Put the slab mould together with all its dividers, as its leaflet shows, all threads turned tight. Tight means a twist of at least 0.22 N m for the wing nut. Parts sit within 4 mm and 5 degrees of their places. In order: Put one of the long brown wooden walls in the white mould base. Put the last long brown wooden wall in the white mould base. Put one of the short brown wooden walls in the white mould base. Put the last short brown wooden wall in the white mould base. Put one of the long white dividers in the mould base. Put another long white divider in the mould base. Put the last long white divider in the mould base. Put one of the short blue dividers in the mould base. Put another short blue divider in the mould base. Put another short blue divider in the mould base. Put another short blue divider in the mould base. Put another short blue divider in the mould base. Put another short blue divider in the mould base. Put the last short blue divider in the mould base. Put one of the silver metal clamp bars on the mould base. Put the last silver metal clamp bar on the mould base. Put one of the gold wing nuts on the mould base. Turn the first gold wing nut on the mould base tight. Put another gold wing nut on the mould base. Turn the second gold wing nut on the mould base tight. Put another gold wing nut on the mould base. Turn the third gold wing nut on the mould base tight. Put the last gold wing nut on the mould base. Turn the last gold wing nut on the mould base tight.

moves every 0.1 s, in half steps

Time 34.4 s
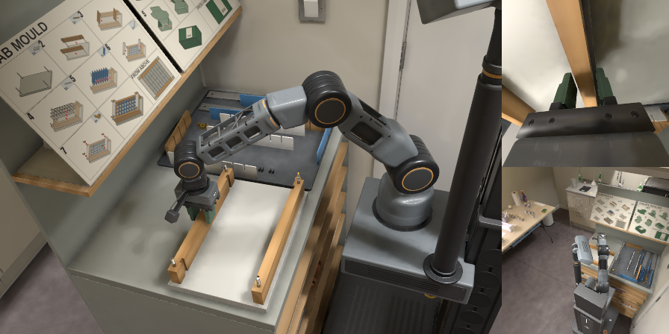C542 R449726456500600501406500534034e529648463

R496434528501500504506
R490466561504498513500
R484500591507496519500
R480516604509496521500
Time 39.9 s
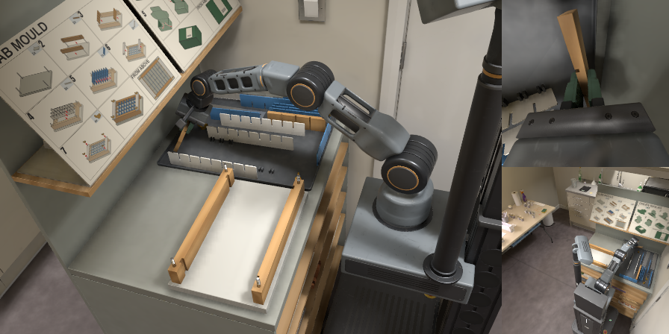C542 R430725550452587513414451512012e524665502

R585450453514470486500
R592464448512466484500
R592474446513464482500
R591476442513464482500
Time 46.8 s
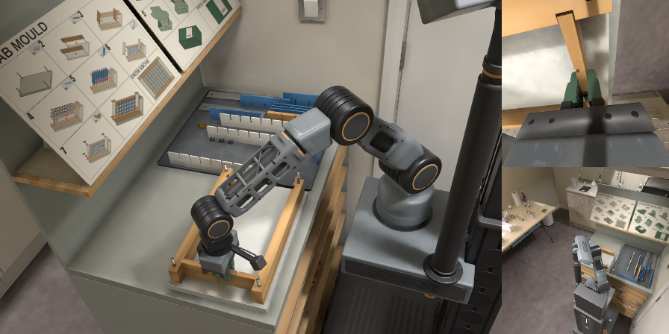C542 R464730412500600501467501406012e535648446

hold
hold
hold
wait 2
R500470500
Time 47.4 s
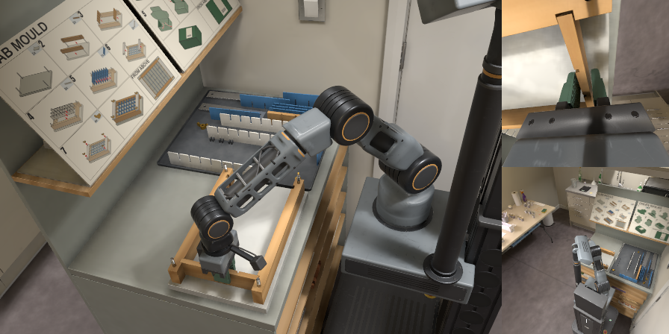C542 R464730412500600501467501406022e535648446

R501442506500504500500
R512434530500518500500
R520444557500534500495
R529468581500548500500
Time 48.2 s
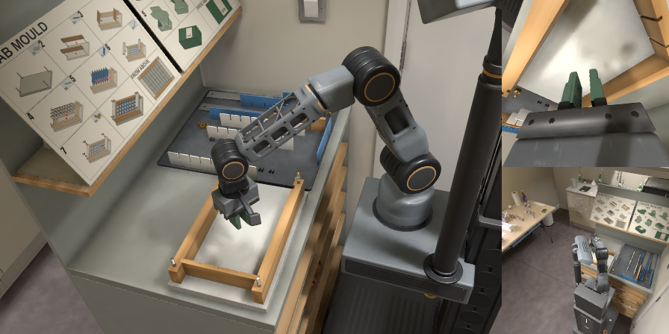C542 R475717443500600500416501445017e550635460

R537508602500562500500
R538508604500562500500
R537506602502562500500
R535506602502562498500
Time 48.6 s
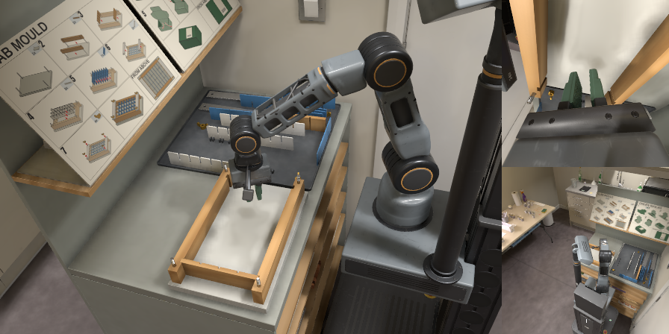C542 R483719465500600500400500490017e559631467

R536506604500562498500
R534506604500562500500
R534508604502562500500
R535508602502560498500
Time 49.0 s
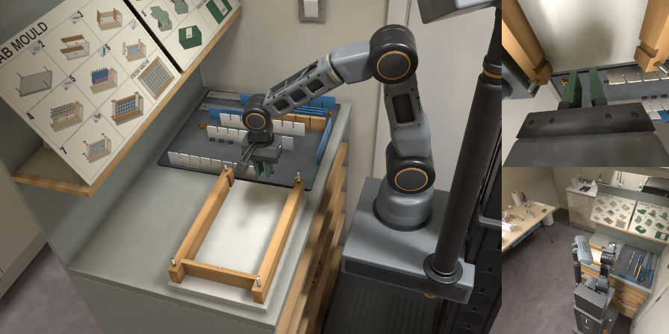C542 R491720488500600500407500537017e564630471

R536508604500562498500
R536506604500562500500
R536506604502562500500
R534506604502562498500
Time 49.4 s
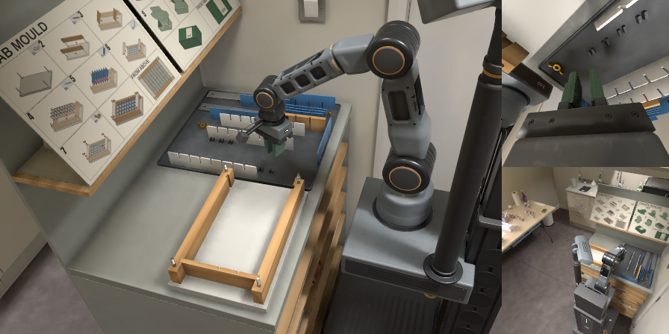C542 R499722511500600500435501576017e566630476

R534508604502562498500
R534508604502560500500
R534506604500560500500
R534506604500562500500
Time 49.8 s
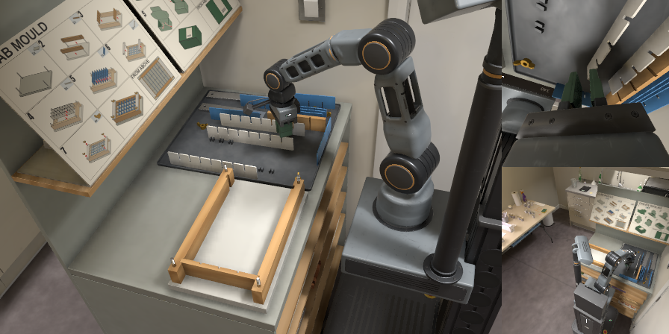C542 R507723533500600499476501597017e564632483

R536508606502562498500
R536508606502562498500
R532508603500560500500
R527512584500548500500
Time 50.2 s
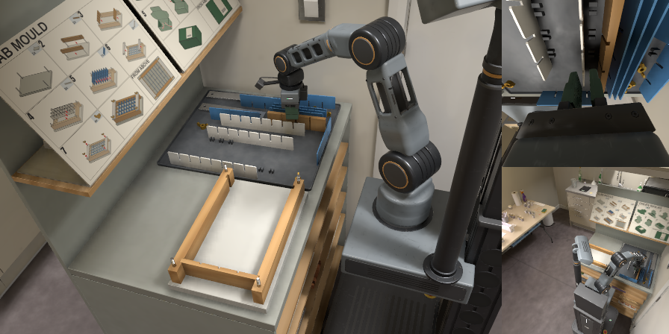C542 R515725555500600499522501598017e561635494

R520514561502536498500
R510510534502520498500
hold
hold
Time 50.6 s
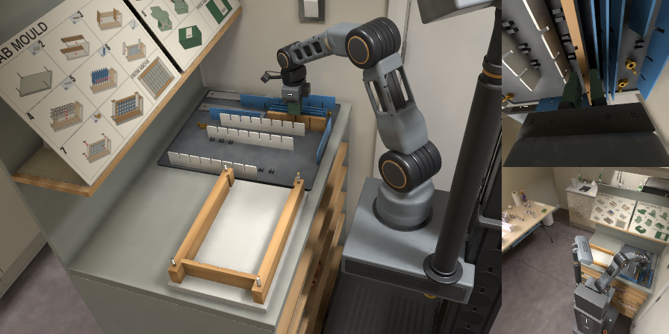C542 R517727561501600500534500594017e560638499

hold
hold
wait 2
R502506500
R502512500
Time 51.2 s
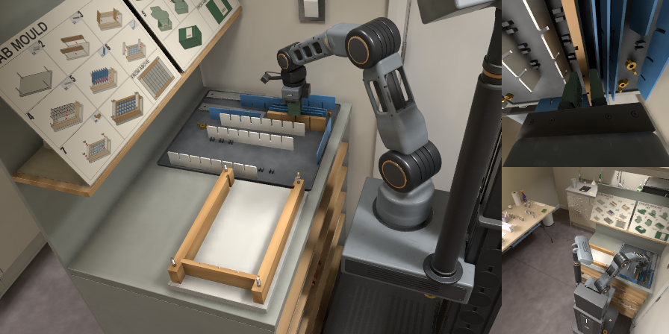C542 R517727561501600500533500594017e560638499

R502524500
R500534500
R500534500
R500524500
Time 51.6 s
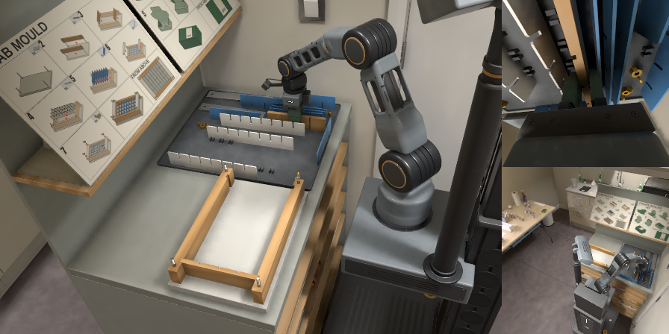C542 R517734561501600500533500594017e558639501

R500510500
hold
R500500500500500500483
hold
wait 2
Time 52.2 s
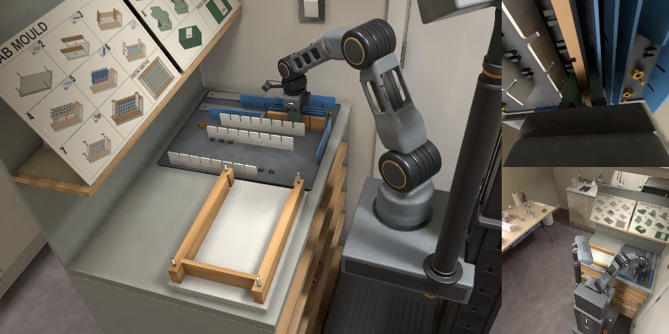C542 R517735561501600500533500594012e558639502

hold
hold
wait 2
R498470500
R497440495
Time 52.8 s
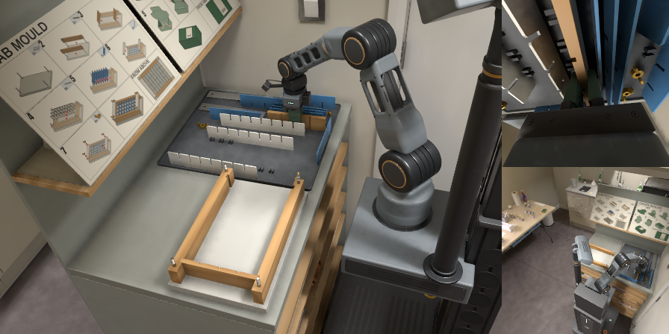C542 R517733561501600500533500594012e559639501

R493418481
R487414464
R478424442
R470438423
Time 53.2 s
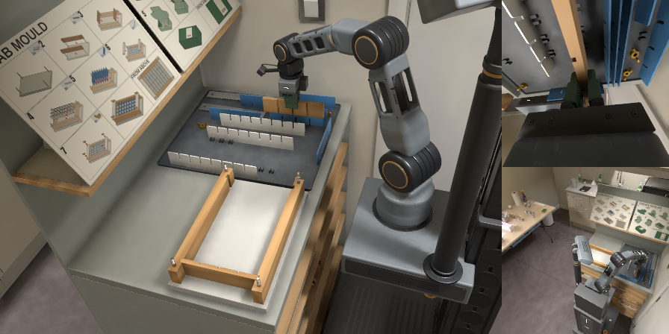C542 R514715553501600500534499594012e563634491

R465456415
R464468410
R464474406
R463480404
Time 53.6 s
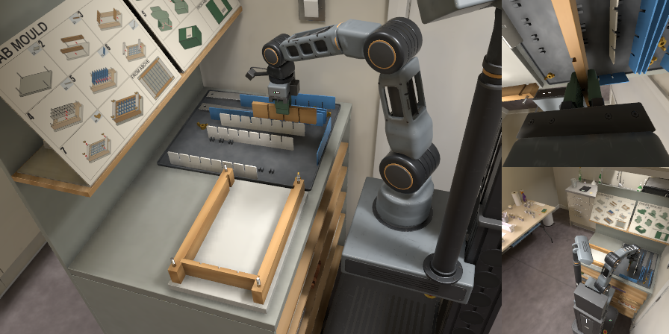C542 R506707534501600501534499594012e567630480

R463482404
R463482404
R463482402
R461484404
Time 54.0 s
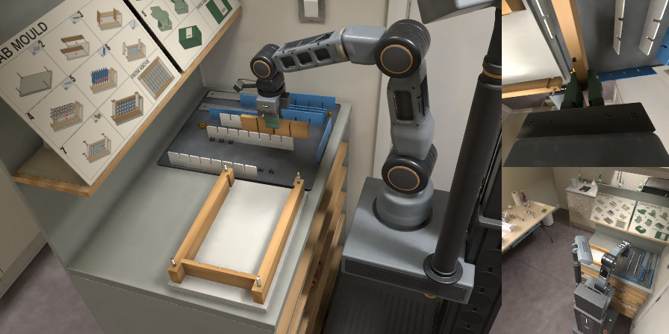C542 R498702512501600501534499594012e570629474

R461484404
R461484404
R463488404
R464500410
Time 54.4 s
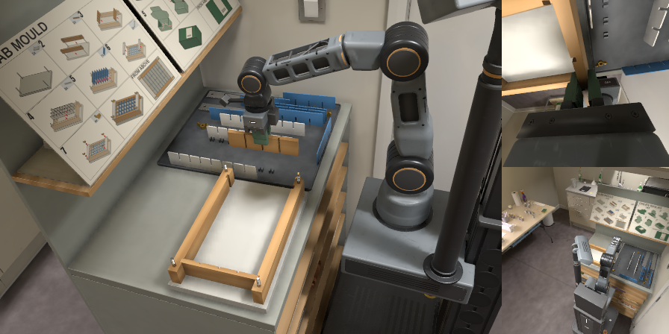C542 R490699491501600501534499594012e570629471

R474538438
R486576470
R495582491
R498566498
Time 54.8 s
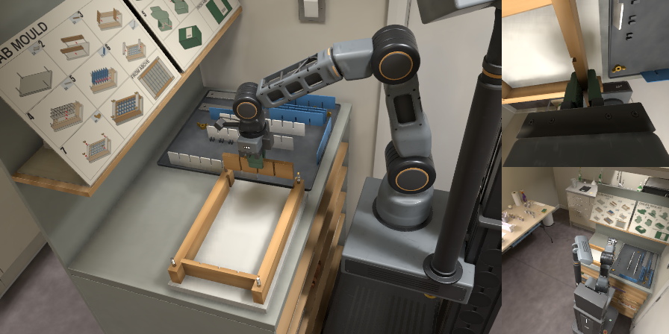C542 R486711482501600501533499594012e564630471

R500534500
R500510500
hold
hold
hold
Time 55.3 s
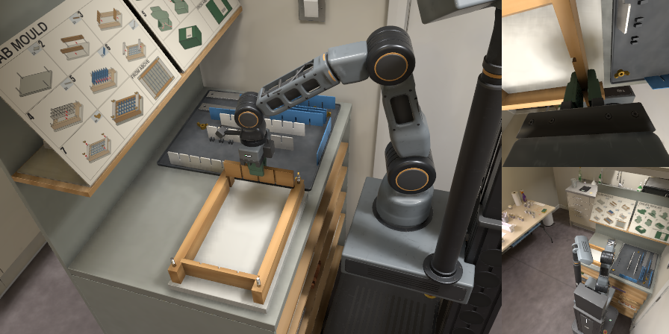C542 R486716482501600500533499594012e563631471

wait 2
R500500500
R498504500
R498512500
R500516500
hold
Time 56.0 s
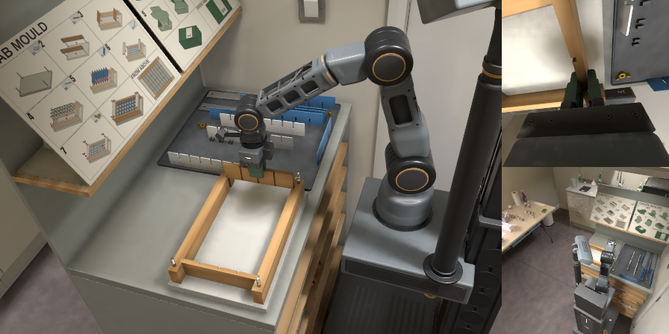C542 R486718482501600501533499594012e561631471

R500504500
hold
hold
hold
R500506500
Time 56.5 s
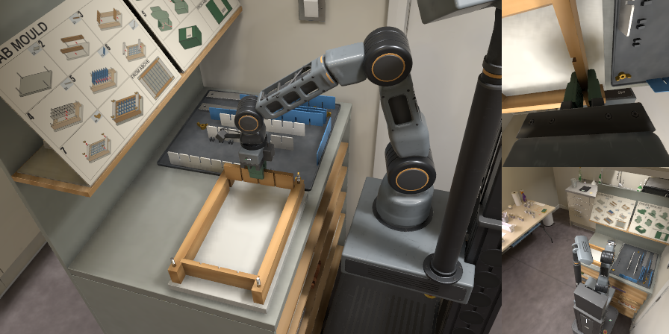C542 R486719482501600501533499594012e561631471

R502516500
R500526500
R500532500
R500534500
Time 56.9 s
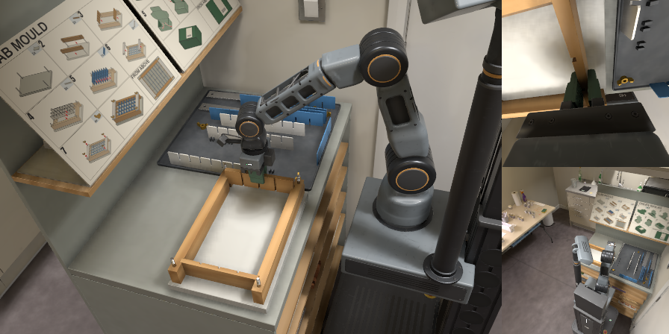C542 R486723482501600500533499594012e559632472

R500534500
R500526500
R500518500
R500508500
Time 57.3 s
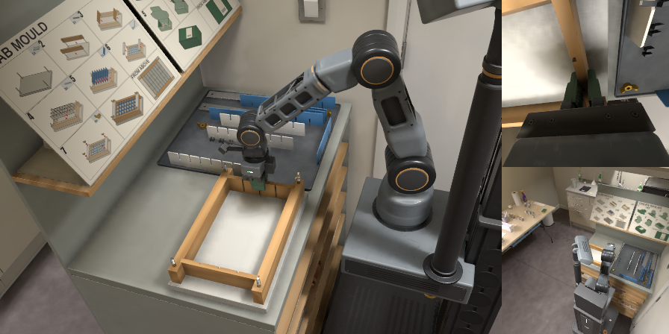C542 R486730482501600500533499594012e556633472

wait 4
R500500500
hold
hold
hold
R500500500500500500510
hold
hold
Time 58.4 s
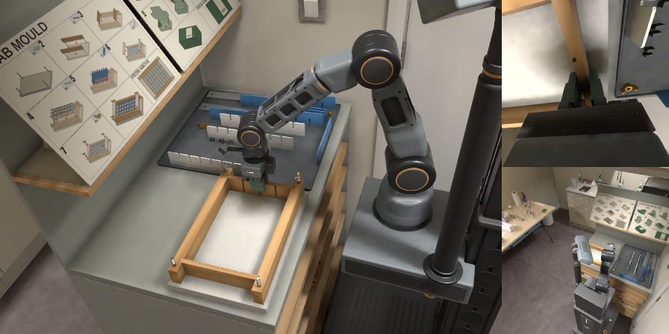C542 R486730482501600500533499594021e556633472

hold
hold
hold
R500470500
R495438505
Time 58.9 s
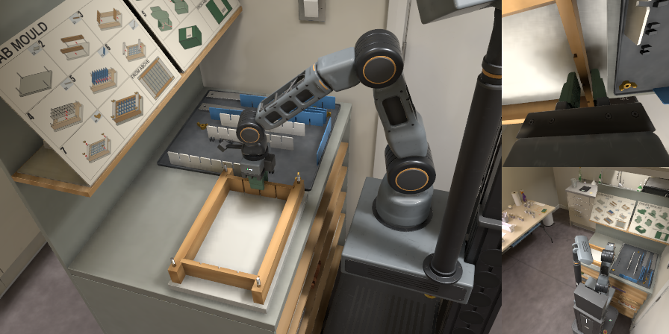C542 R486726482501600500533499594022e557632472

R474430525
R451440550
R435464566
R425482575500502500500
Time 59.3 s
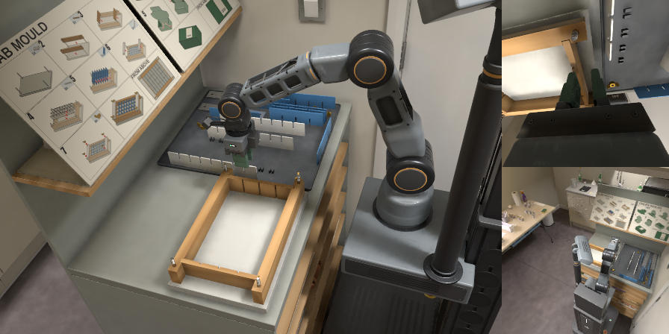C542 R475714494501600500534499594022e554633474

R421496578
R421506578500502500500
R427524573
R435544566
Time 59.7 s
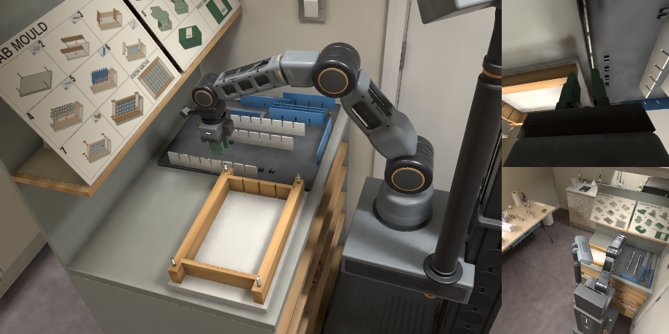C542 R458717510502600500535500594022e537643483

R456556542502502502500
R479558519
R495536505
hold
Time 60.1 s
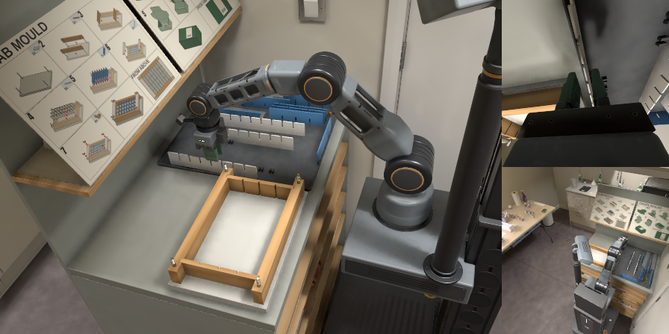C542 R454727514501600500536499593022e530650487

hold
hold
hold
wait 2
R500506500
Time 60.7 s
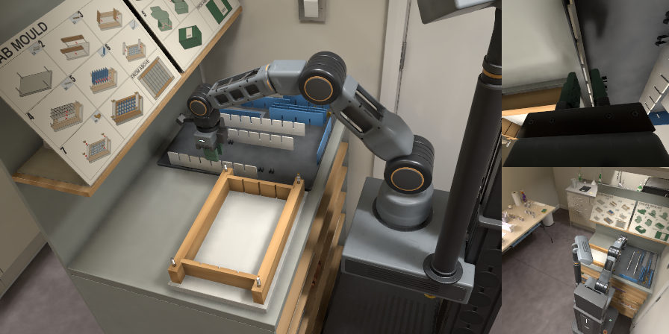C542 R454727514501600500536499593022e530650487

R500516500
R500534500
R500546500
R500540500
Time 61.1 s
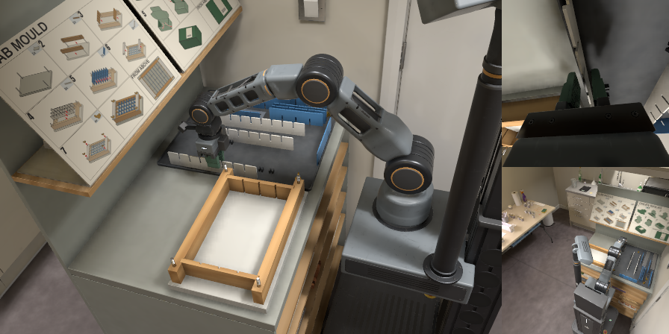C542 R454735514501600500536499593022e528652487

R500526500
hold
R500502500
R500500500500500500478
hold
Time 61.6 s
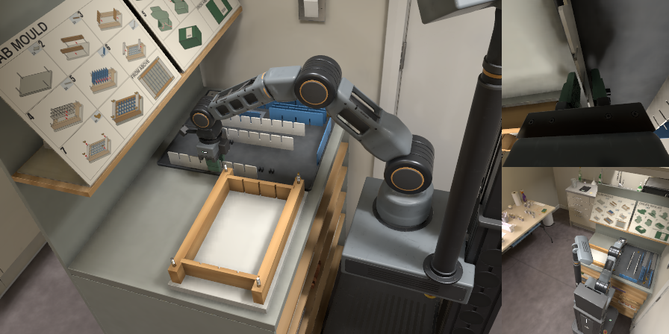C542 R454737514501600500536499593022e527653487

hold
hold
hold
hold
